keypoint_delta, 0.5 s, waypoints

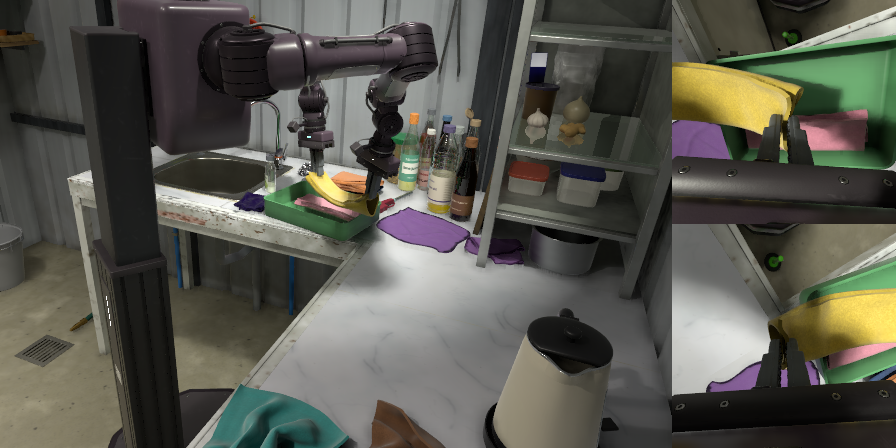R 119 509 1316, -12 98 13, -67 -18 72, 6. L -29 510 1476, 12 99 -13, -68 17 72, 7. Camera 676, 2 42 91, 100 -5 0

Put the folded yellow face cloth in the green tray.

R446500580501501496488499494 L414500545498501504511499506
